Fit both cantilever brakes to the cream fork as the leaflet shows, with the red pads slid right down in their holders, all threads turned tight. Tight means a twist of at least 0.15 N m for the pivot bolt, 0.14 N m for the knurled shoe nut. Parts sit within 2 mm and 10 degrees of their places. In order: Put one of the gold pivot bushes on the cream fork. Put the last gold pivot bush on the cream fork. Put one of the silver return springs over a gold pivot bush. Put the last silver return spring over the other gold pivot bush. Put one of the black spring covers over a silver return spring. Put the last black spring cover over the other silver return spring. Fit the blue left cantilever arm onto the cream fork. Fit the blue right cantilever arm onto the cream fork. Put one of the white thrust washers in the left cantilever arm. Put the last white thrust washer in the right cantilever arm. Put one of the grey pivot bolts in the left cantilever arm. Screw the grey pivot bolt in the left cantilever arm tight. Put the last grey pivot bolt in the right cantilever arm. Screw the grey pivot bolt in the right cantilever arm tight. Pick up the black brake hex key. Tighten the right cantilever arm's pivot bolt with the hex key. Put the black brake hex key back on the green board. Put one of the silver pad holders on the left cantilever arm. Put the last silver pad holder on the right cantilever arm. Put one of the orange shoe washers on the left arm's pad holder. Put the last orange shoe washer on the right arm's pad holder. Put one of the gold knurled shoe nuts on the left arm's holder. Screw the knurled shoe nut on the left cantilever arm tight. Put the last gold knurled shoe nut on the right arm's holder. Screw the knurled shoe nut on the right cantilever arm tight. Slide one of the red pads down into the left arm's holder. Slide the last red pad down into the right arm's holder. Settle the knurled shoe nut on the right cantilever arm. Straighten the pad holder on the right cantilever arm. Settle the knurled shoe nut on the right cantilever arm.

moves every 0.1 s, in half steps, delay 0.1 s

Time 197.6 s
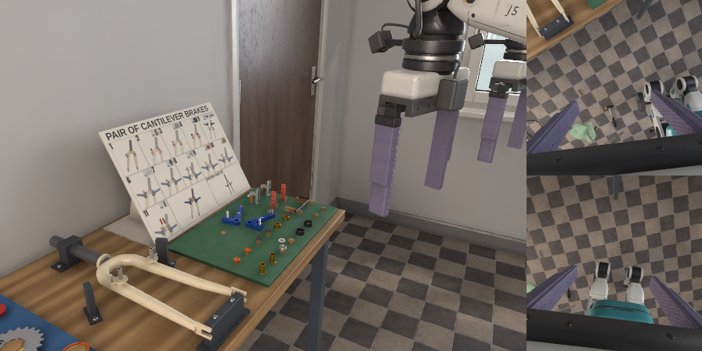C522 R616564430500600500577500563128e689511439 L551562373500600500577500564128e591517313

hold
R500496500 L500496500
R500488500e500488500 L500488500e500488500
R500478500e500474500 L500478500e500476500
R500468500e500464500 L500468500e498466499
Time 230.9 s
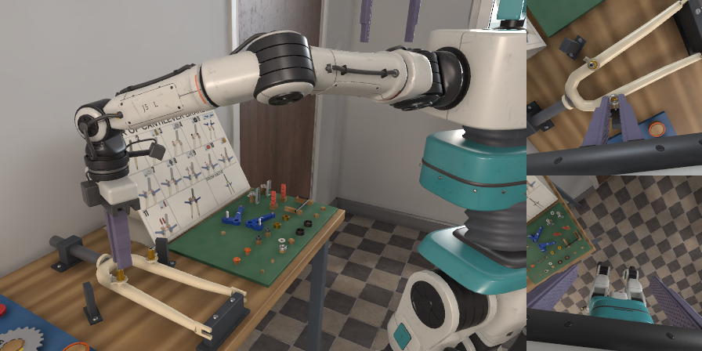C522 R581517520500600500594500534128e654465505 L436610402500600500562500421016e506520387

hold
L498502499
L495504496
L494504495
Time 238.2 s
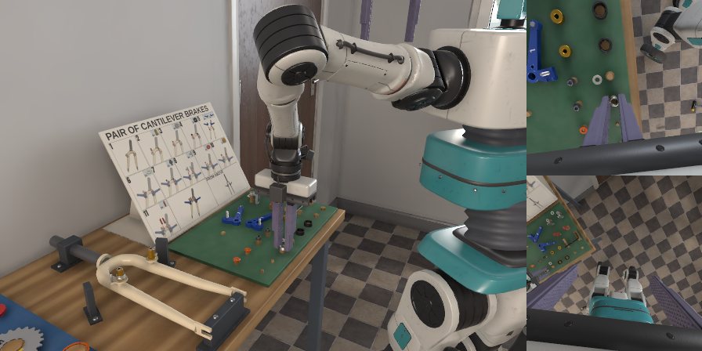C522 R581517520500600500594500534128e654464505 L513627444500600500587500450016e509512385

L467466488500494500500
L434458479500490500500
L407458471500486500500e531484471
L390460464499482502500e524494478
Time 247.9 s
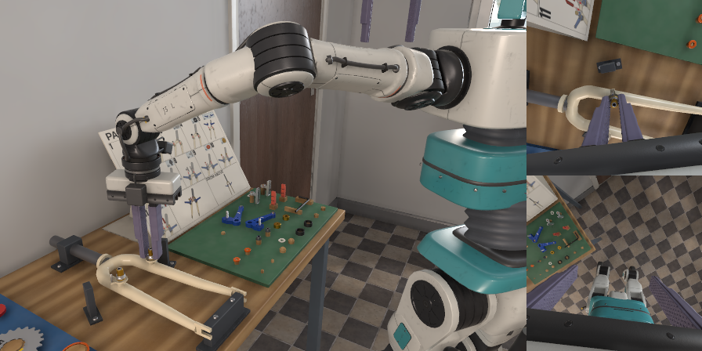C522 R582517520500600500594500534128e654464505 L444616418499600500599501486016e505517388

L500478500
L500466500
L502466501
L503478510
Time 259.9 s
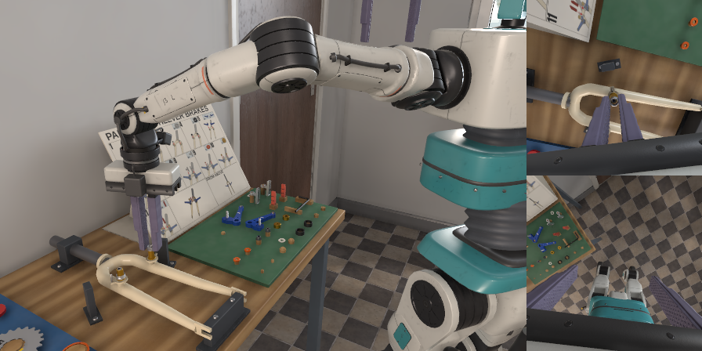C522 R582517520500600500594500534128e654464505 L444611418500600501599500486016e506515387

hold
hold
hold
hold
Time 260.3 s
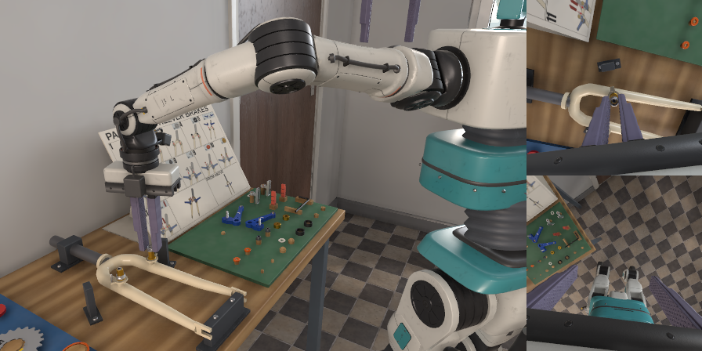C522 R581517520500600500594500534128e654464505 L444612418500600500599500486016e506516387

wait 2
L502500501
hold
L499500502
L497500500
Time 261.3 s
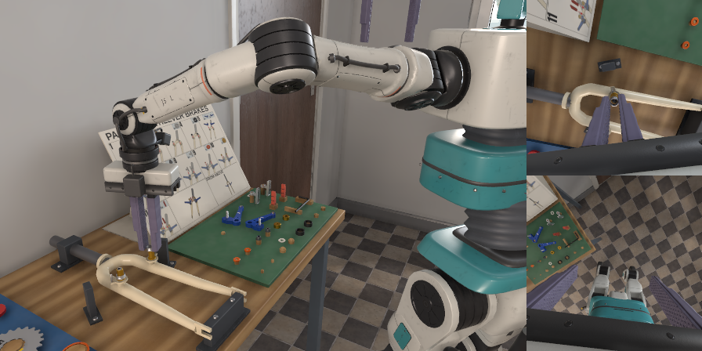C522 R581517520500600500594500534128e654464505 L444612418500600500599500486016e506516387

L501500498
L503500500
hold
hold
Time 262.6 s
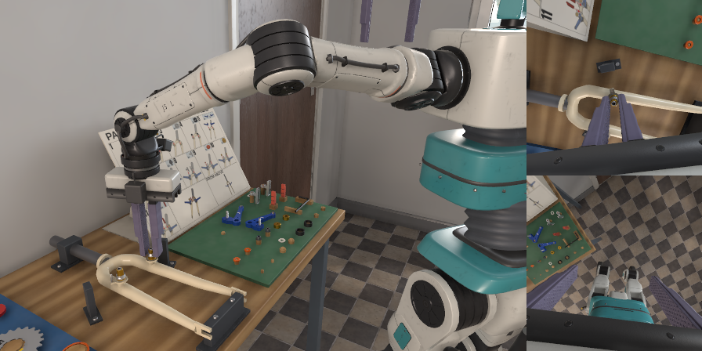C522 R581517520500600500594500534128e654464505 L444615418500600500599500486016e506516388

L500508500
hold
hold
L500502500
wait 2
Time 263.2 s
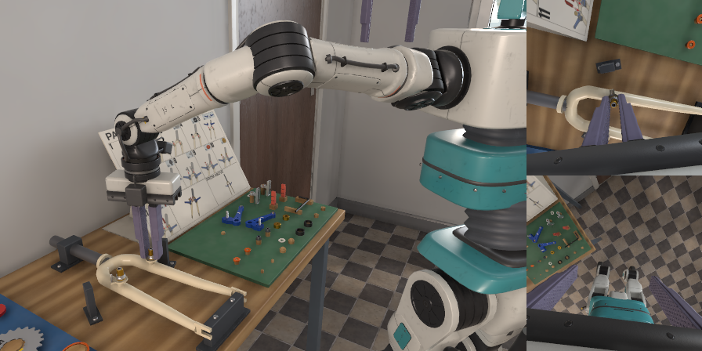C522 R581517520500600500594500534128e654464505 L444616418500600500599500486016e505517388

hold
L500500500
hold
hold
hold
L500500500500500500516
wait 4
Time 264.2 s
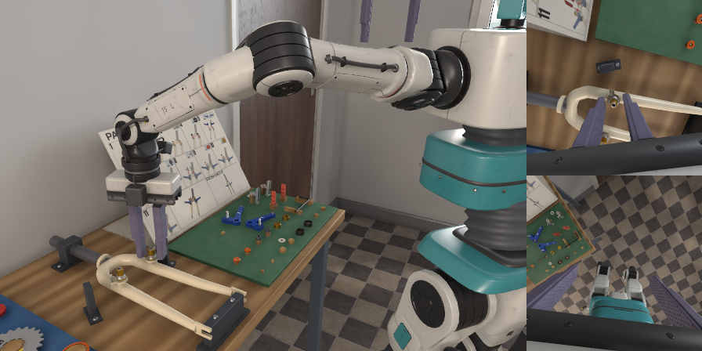C522 R581517520500600500594500534128e654464505 L445616418500600500599500486032e505517388

L500490500
L500474500
L509464504
L527466515500504500500
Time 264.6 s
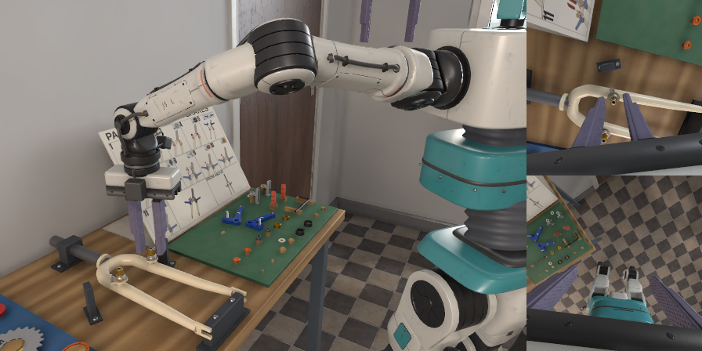C522 R581517520500600500594500534128e654464505 L445611419500600500599500486032e507515387

L555476530500508500500
L585490550500510500500
L604500562500512500500
L610506564500514500500
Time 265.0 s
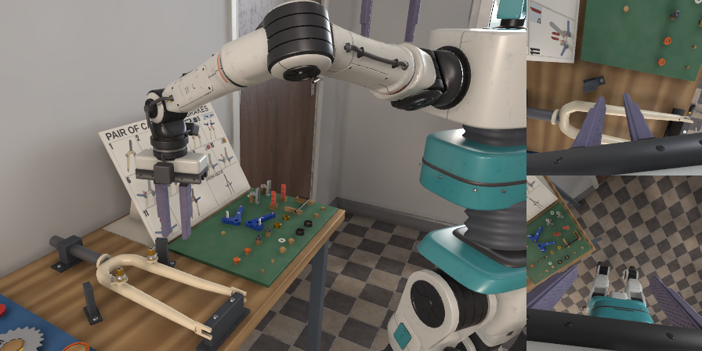C522 R581517520500600500594500534128e654464505 L462608429499600500598501478032e512509382

L613510563501514498500
L614516564500516497500e499498502
L613518566500516497500
L613520566501516498500
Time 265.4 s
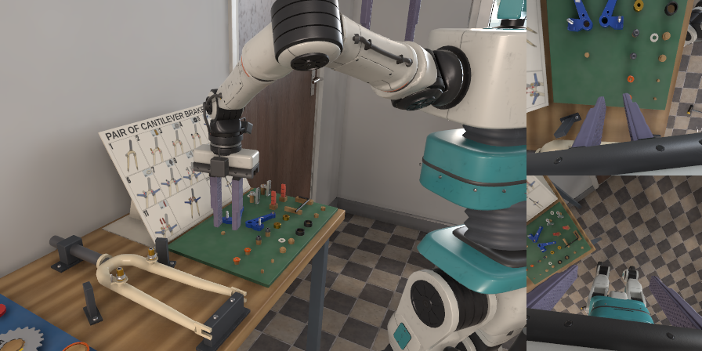C522 R581517520500600500594500534128e654464505 L484611441499600499595501468032e513507382

L613524566501516498500
L611526565501516498500
L606532561500514497500
L599536558501512498500
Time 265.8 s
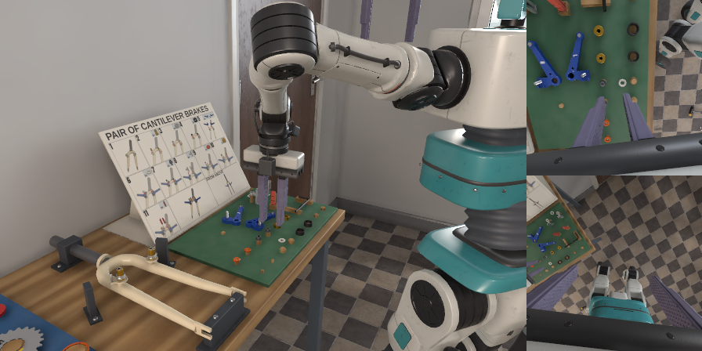C522 R581517520500600500594500534128e654464505 L509616455499600500590500457032e506511389

L580536544501510498500
L551532528501508498500
L527522515
hold
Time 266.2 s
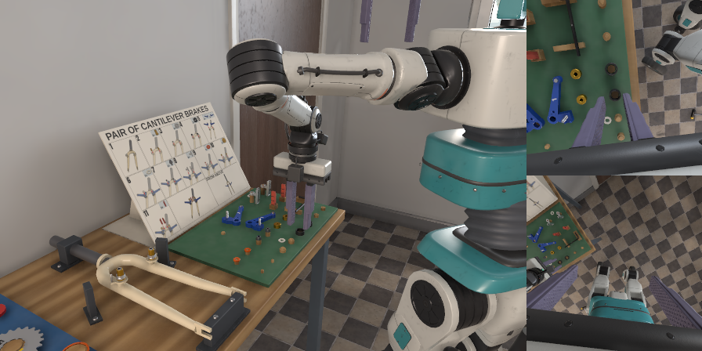C522 R581517520500600500594500534128e654464505 L524624464500600500587500450032e497524402

L500502500500500500500
hold
hold
L500506500
L502518501
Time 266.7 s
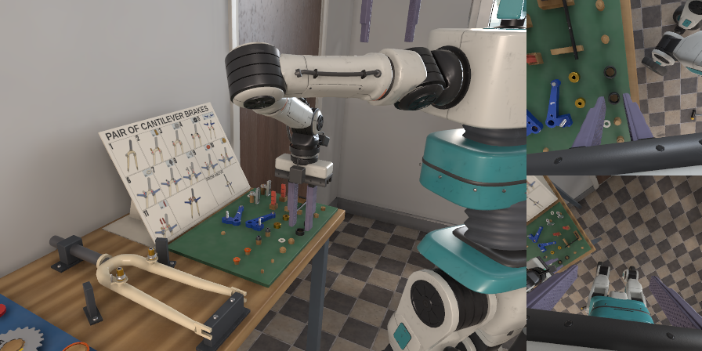C522 R581517520500600500594500534128e654464505 L524624464500600500587500450032e497524402

L502522501
L499516502
L499508502
hold
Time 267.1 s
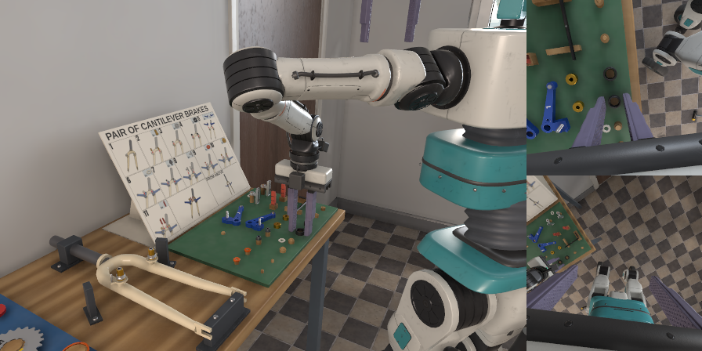C522 R581517520500600500594500534128e654464505 L524628465500600500587500450032e496526404

hold
L501500498500500500468
hold
L500500500
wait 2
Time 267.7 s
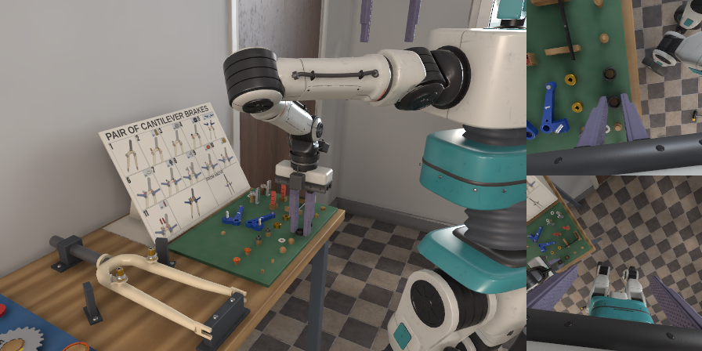C522 R581517520500600500594500534128e654464505 L525629465500600500587500450022e496526404

L500494500
L500482500
L486472489500502500500
L463466475500506500500e523462455
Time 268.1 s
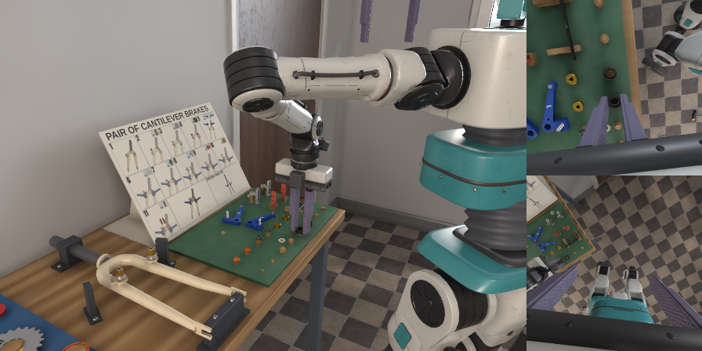C522 R581517520500600500594500534128e654464505 L525627465500600500587500450021e496525403

L439462458500508500500
L417462441500510500500
L405466433500510500500
L401470429499512502500e552450449
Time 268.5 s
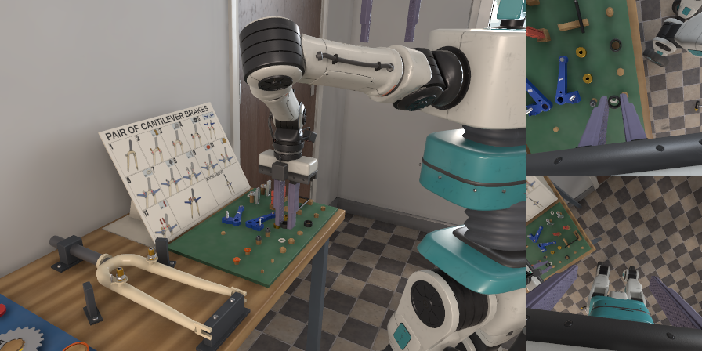C522 R581517520500600500594500534128e654464505 L509618454500600500583500445021e508510388

L399472428497514500500e545466456
L398474430500514500500e535478469
L399478428500514500500e527488477
L399478428499516502500e516498485
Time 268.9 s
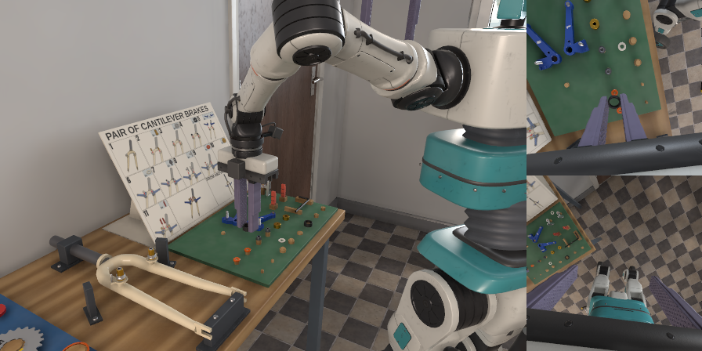C522 R581517520500600500594500534128e654464505 L489612440501600500579500438021e515505381

L397480427499516502500e507506490
L397482427499516502500e497514498
L399486428499514502500
L396488428499512502500
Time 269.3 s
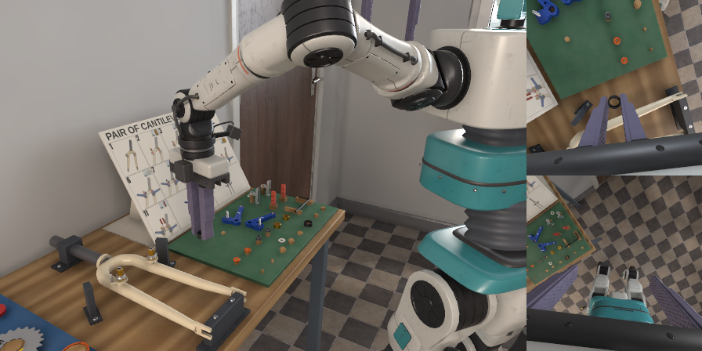C522 R581517520500600500594500534128e654464505 L464607422501600500570500429021e516507379

L398492430499512502500
L404498432498512503500
L423506446498510503500
L449514465499506502500
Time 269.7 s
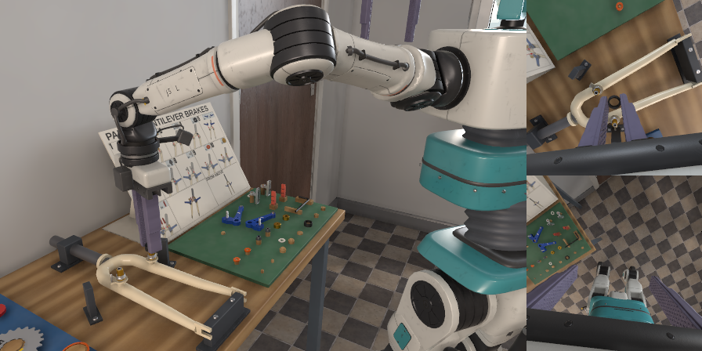C522 R581517520500600500594500534128e654464505 L443606407501600501564500423021e509515384

L473514480499504502500
L490506493
hold
hold
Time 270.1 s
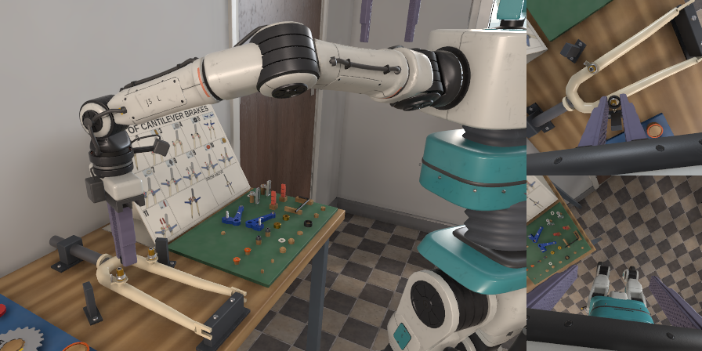C522 R581517520500600500594500534128e654464505 L438608403500600500562500421021e507517386

hold
L498502499
L495504496
L492506497
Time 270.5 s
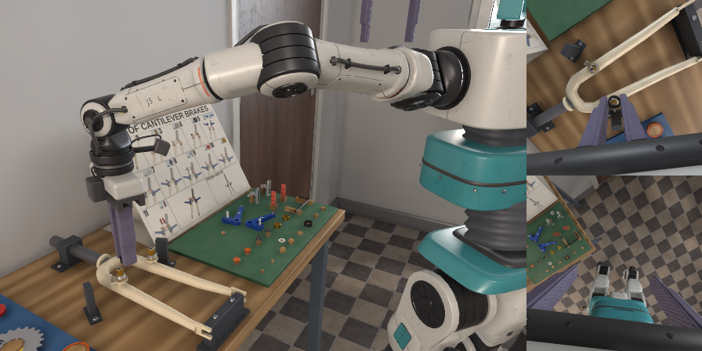C522 R581517520500600500594500534128e654464505 L437608403500600500562500421021e507517386

L492506497
L492506497
L492504497
L492504494
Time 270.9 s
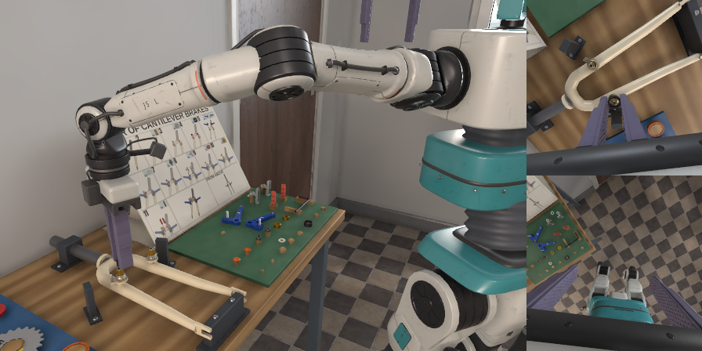C522 R581517520500600500594500534128e654464505 L436609402500600500562500421021e506518388

L494506495
L494506498
L497508500
L500510500
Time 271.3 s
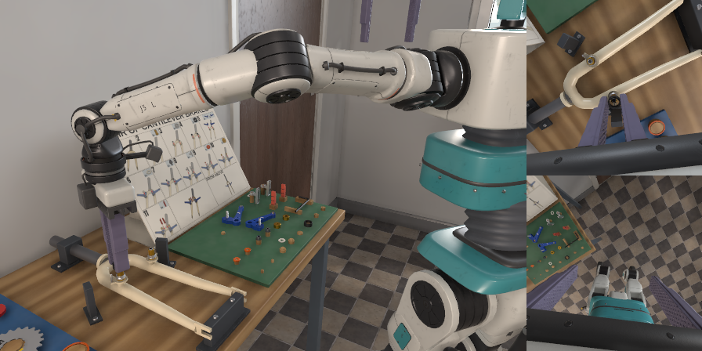C522 R581517520500600500594500534128e654464505 L434610401500600500562500421021e504519389

L501510498
L500510500
L500510500
L500508500
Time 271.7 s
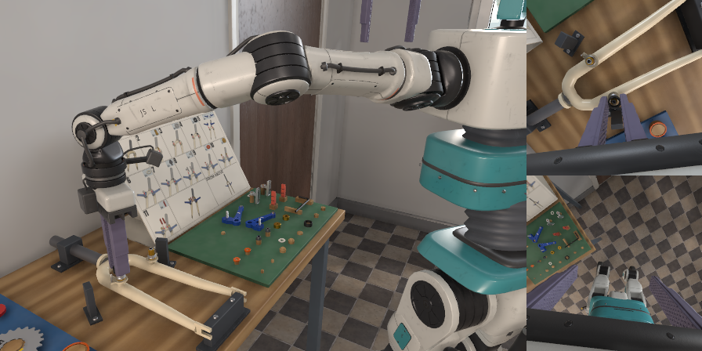C522 R581517520500600500594500534128e654464505 L434613401500600500562500421021e504520389

L500506500
L500504500
L500504500
L500506500
